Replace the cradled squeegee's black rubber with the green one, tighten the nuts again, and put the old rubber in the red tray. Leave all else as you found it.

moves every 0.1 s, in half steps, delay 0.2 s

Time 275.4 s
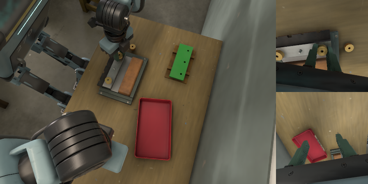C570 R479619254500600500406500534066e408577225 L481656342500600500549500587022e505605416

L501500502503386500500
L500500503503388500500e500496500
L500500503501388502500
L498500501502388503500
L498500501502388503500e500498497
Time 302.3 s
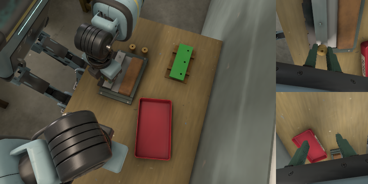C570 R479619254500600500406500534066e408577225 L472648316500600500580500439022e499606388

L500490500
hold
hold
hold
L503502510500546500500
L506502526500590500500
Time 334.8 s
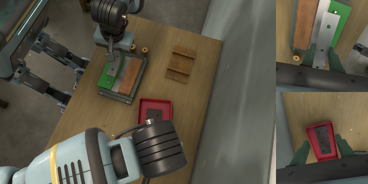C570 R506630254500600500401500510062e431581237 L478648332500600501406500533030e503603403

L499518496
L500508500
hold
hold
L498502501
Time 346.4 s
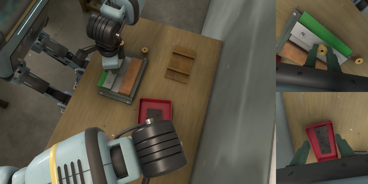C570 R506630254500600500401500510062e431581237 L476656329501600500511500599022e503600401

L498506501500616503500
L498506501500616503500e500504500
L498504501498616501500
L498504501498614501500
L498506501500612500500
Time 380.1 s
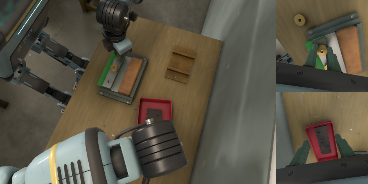C570 R506630254500600500401500510062e431581237 L481656342500600500558500418022e502584414

L498500501498608501500e501508502
L498500501498612501500
L500500503498614501500
L500500503498612501500e503514507
L500500503498612501500
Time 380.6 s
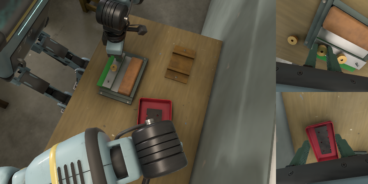C570 R506630254500600500401500510062e431581237 L481656342500600500468500405022e503586414

L500500503500612500500e501508502
L502500503500612500500
L502500503498612501500e501508504
L502500503498612501500
L502500503500614500500
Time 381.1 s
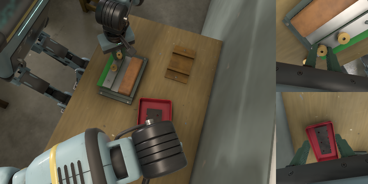C570 R506630254500600500401500510062e431581237 L481656342500600500402500481022e504589415

L502500503500612500500e501506502
L504500505500612500500
L504500505500612500500
L504502502500612500500e501510502
L504502502500612500500
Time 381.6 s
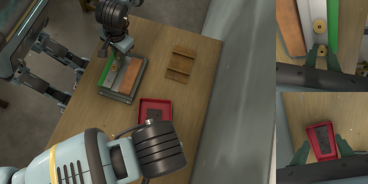C570 R506630254500600500401500510062e431581237 L480656342500600500436501577022e504592415

L502500503500612500500
L502500503498612501500e500504503
L502500503500612503500
L503500500500612500500
L503502500500612500500e501508502
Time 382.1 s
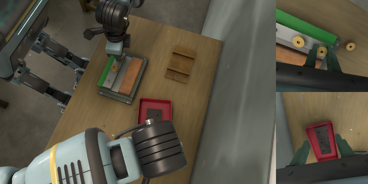C570 R506630254500600500401500510062e431581237 L481656342500600500545500589022e504593415

L503500500500612500500
L503500500500612500500
L500500500500612500500e501506502
L500500500500606500500
L500500500500570500500
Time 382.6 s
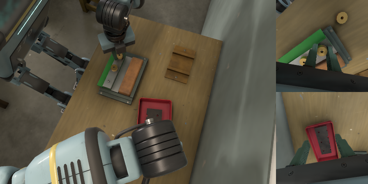C570 R506630254500600500401500510062e431581237 L481656342500600500599500515022e504595416

L500500500501526502500
hold
hold
L500500500500500500511
hold
hold
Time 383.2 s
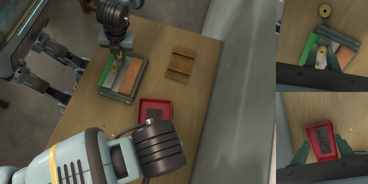C570 R506630254500600500401500510062e431581237 L481656342500600500599500484022e504596416

hold
L500500500501496502500
L500500500501458502500e499488498
L500500500500414500500
L500500500500392500500
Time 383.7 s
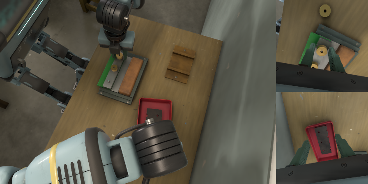C570 R506630254500600500401500510062e431581237 L481656342500600500599500489033e504595415

L501502502501388502500e499494498
L503500500503388500500
L500498500502388499500
L500500500500388500500e499494498
L501500502500388500500
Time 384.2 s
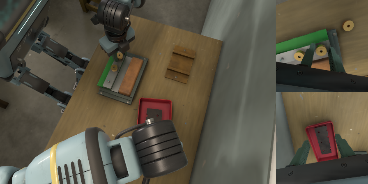C570 R506630254500600500401500510062e431581237 L481656342500600500554500584033e504594415

L501500502500388500500
L498500501500388500500e498488497
L498500501501386502500
L500498500501388502500
L500500500501388502500e499492496
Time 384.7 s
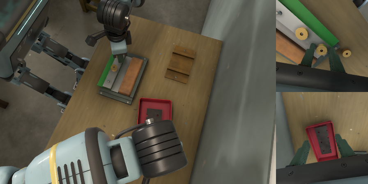C570 R506630254500600500401500510062e431580237 L481656342500600500453500588033e504591416

L500500500503388500500
L498500501503388500500
L498498501500388500500e498490501
L498500501500386500500
L500500500500388500500
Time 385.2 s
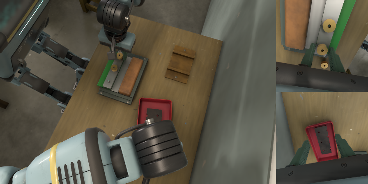C570 R506630254500600500401500510062e431581237 L481656342500600500401500513033e504590415

L499502498501388502500e499492498
L499500498501388502500
L500500500502388499500e498486497
L500500500502388499500
L500500500500388500500e496486495
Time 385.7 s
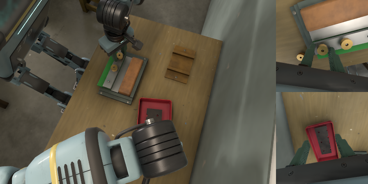C570 R506630254500600500401500510062e431581237 L481656342500600500440500420033e503587415

L500500500500388500500
L500500500501388502500e496486495
L499500498501392502500
L500500497500430500500
L500500500500474500500
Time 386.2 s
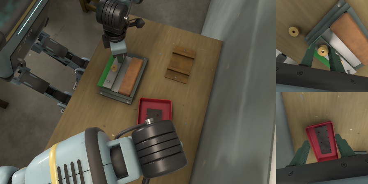C570 R506630254500600500401500510062e431581237 L481656342500600501540501408033e502584414

hold
hold
L500500500500502500467
hold
L500500500500500500500
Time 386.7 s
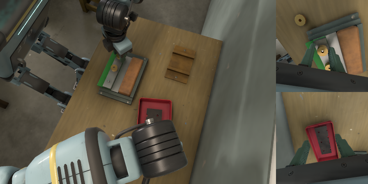C570 R506630254500600500401500510062e431581237 L481656342500600500559500419030e502583414

hold
L500500500500504500500
L500500500500542500500
L501500502499586498500e502506506
L501500502499608498500
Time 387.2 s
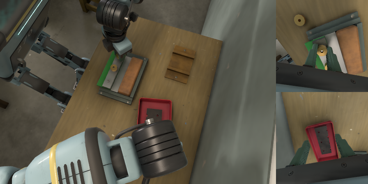C570 R506630254500600500401500510062e431581237 L481656342500600500548500412022e503584414

L500500503500612500500
L500500503498614501500e502508506
L501500502497612500500
L501500502497612500500
L502500503500612500500
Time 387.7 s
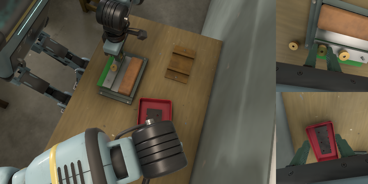C570 R506630254500600500401500510062e431581237 L481656342500600500440500420022e503587415

L502500503500612500500e502510506
L502500503500612500500
L502500503498614501500e501506504
L504500505498612501500
L504502505500612500500
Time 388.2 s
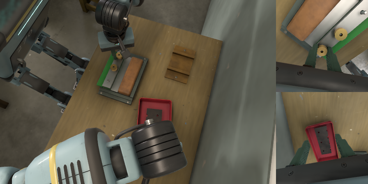C570 R506630254500600500401500510062e431581237 L481656342500600500400500503022e504590415

L504502505500612500500e500506500
L504502505500612500500
L504502505500612500500
L502502503500612500500
L504502502500612500500e501508502
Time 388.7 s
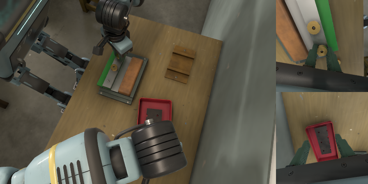C570 R506630254500600500401500510062e431581237 L481656342500600499454501589022e504592416

L504502502500612500500
L502502503501612502500e500502500
L502502503501612502500
L501502502500612500500
L501502502500610500500e501508502
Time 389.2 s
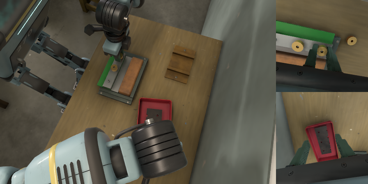C570 R506630254500600500401500510062e431580237 L481656342500600500563500578022e504594415

L503500500501612502500
L500500500501612502500e501504502
L500500500500608500500
L500500500500572500500
hold
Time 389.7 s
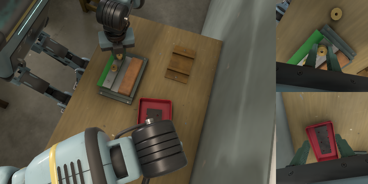C570 R506630254500600500401500510062e431581237 L481656342500600500600500497022e504596415

hold
hold
L500500500500504500511
hold
hold
hold
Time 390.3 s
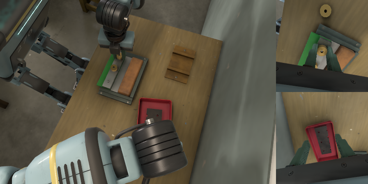C570 R506630254500600500401500510062e431581237 L481656342500600500599500484033e504596415

L500500500501480502500
L500500500501438502500e500496500
L500500500500408500500
L501500502500398500500e498488501
L503500500500396500500
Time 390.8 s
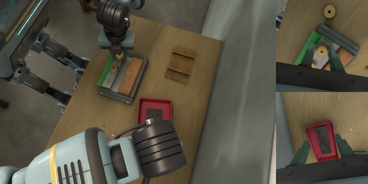C570 R506630254500600500401500510062e431581237 L481656342500600500599500514033e504596415

L503500500502396499500
L500500500503396500500
L500500500501396502500e499490498
L498500501500394500500
L498500501500396500500
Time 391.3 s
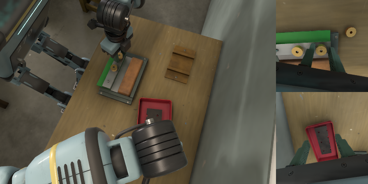C570 R506630254500600500401500510062e431581237 L481656342500600500544500590033e504594415

L500500500500396500500e499494498
L501500502500394500500
L500500500503416500500
L500500500501458502500
L500500500500488500500
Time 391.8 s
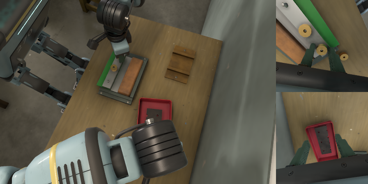C570 R506630254500600500401500510062e431581237 L481656342500600500451500587033e504592416

hold
hold
L500500500500500500467
hold
hold
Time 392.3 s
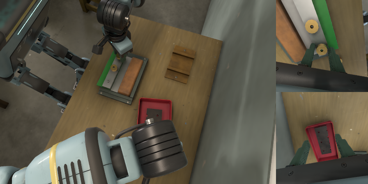C570 R506630254500600500401500510062e431581237 L481656342500600500441500581033e504592416

hold
L500500500500522500500
L500500500500566500500e499498496
L500500500500600500500
L498500501500614500500
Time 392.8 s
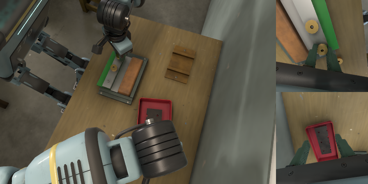C570 R507630254500600500401500510062e431581237 L481656342500600500451500587022e504592415

L498500501499596498500e500502500
L498500501500554500500
hold
hold
L497500502500508500514
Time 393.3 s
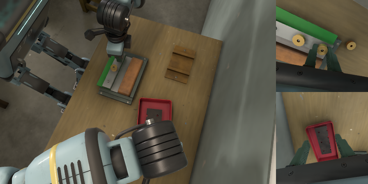C570 R506630254500600500401500510062e431581237 L481656342500600500517500598022e504593415

hold
hold
hold
L500498500
L500492500
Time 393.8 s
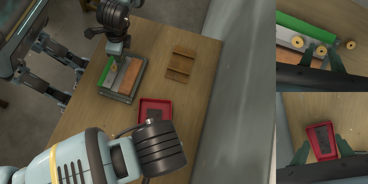C570 R506630254500600500401500510062e431581237 L481656342500600500520500598036e504593415

L501482502
L501470507
L501462517500496500500
L499470537500464500500
L499484557500428500504e495484561
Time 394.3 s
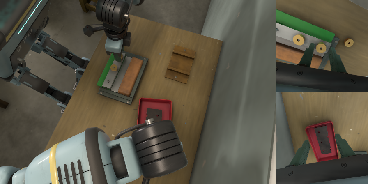C570 R506630254500600500401500510062e431581237 L481651343500600500520500598036e504590418

L501498566501410502500e492488567
L500508564501404502500e490496562
L500522548500406500500e492502547
L499534534501406502500e495510532
L499534518501404502500e498512514
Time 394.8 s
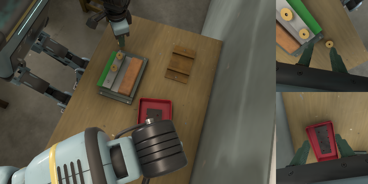C570 R506630254500600500401500510062e431581237 L481650358500600500451500587040e502588434

L499530508503410500500e502514503
L500522500500442500500e502508499
L500518500500478500500
L500508500500496500500
hold
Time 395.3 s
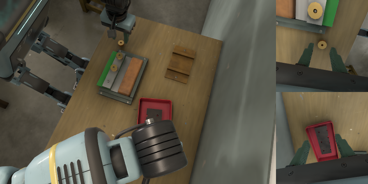C570 R506630254500600500401500510062e431581237 L481658362500600500406500535040e502591435

L500500500
hold
L500502500
L500514503
L500528503
L498532504
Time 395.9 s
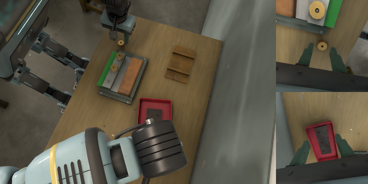C570 R506630254500600500401500510062e431581237 L481660362500600500406500534040e502592435

L500526503
L500516503
hold
hold
hold
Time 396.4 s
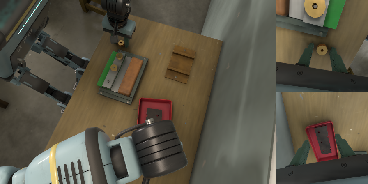C570 R506630254500600500401500510062e431581237 L481665362500600500406500534040e502595436

L500500500500500500460
hold
hold
hold
hold
hold
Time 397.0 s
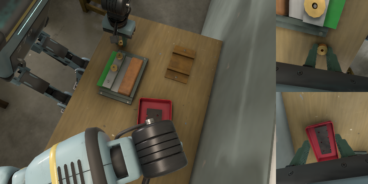C570 R506630254500600500401500510062e431581237 L481665362500600500406500534022e502595436

L500494500
L500486500
L500470500500480500500
Re500500500 L500454497502438499500e497468500
L498440488501404502500e495458491
L496436475501394502500e497456477
L496440463501392502500e498460463
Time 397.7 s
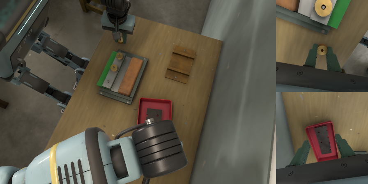C570 R506630254500600500401500510062e431581237 L481655362500600500400500494022e502589435

L492452448500392500500e499458447
L488466438500392500500e499464434
L488482430500394500500e497470426
L487492426501394502500e494472423
L487496426500392500500
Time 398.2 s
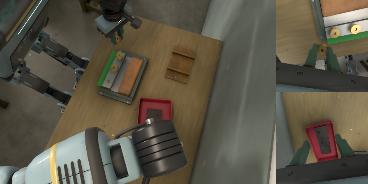C570 R506630254500600500401500510062e431581237 L479644349500600500444500417022e501579420

L487498426500392500500
L487500429500392500500
L489498432500392500500e479478432
L488498438500392500500e474472439
L490500446500412500500
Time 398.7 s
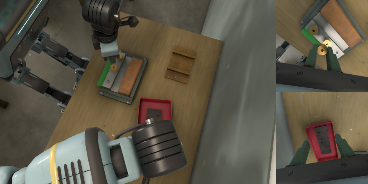C570 R506630254500600500401500510062e431581237 L475644329500600501540501408022e497573400

L492502458500456500500
L495506471
L496510483
L498508491
hold
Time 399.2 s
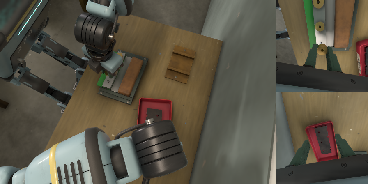C570 R506630254500600500401500510062e431581237 L473644317500600500580501440022e493572389

hold
hold
hold
L494508499
L489516499
L492526499
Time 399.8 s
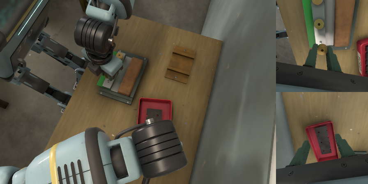C570 R506630254500600500401500510062e431581237 L472646316499600500579501439022e493572389

L497530500
L500526500
L500520500
L500514500
L500510500
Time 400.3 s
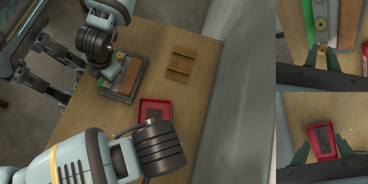C570 R506630254500600500401500510062e431581237 L471652316499600500579501439022e494576387

L500508500
L500510500
hold
hold
hold
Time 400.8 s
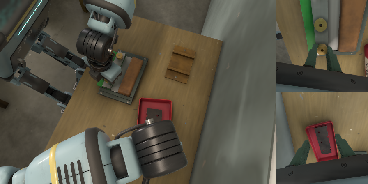C570 R506630254500600500401500510062e431581237 L471655316499600500579501439022e494577386

L500504500
L500510500499508498500
L500508500499550498500e502506499
L500506503500594500500e506516501
L500506503500616500500
L501506502500620500500e509524505
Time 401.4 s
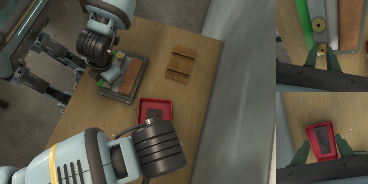C570 R506630254500600500401500510062e431581237 L471655316500600500553500415022e495579386

L501506502498620501500
L501506502498622501500e509522508
L501506502497622500500
L503506500497620500500
L503506500498620501500e507520505
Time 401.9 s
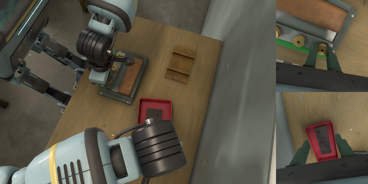C570 R506630254500600500401500510062e431581237 L471655317500600501447501415022e497584387

L502506499498620501500
L502506499498618501500e506516508
L502506499497618502500
L502506499497616502500e505514506
L499506498498614501500
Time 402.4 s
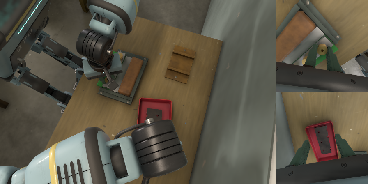C570 R506630254500600500401500510062e431581237 L471655317501600501400501499022e498589388

L499506498498614501500
L499506498498616501500e503518500
L499506498500616503500
L499506498500614503500e504514505
L499506498500614503500
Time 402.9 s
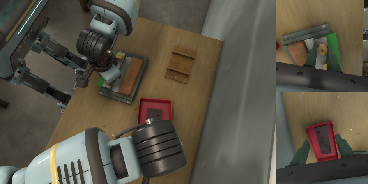C570 R506630254500600500401500510062e431581237 L471655316501600500451500587022e499592388

L497506500500614503500e502512503
L497506500500614503500
L497506500500616503500
L498506501500616503500e502512503
L498506501500616503500
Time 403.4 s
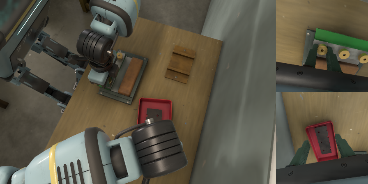C570 R506630254500600500401500510062e431581237 L471655316501600500552500585022e499595388

L498506501500616503500
L498506501500614503500e501508502
L498506501501600502500
L500506503501560502500
hold
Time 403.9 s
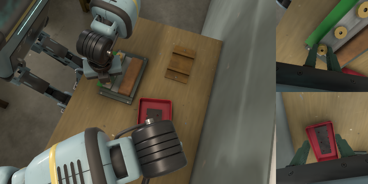C570 R506630254500600500401500510062e431581237 L471655316501600500599499488022e499596388

hold
L500506503501500502511
hold
hold
hold
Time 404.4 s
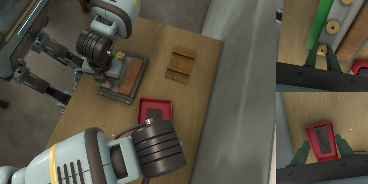C570 R506630254500600500401500510062e431581237 L471656316500600500598500479033e499597388

L500500500
L500500500500466500500
L502500499500420500500e500496500
L502500499500396500500
L500500500500390500500e499492498
